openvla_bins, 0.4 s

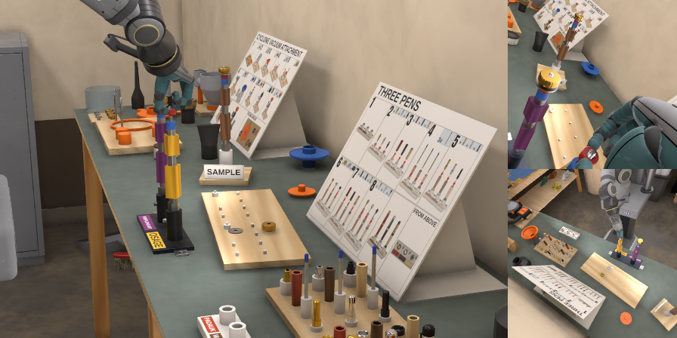R -145 -97 1489, -17 88 44, 65 -24 72, 5, tips 15 25 91, 15 49 92, 6 37 58. Base. Camera 1339, -1 -96 -28

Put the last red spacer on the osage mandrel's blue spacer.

128 133 130 128 128 128 9 128 128 128 128 128 128 128 128 128 128 128 128
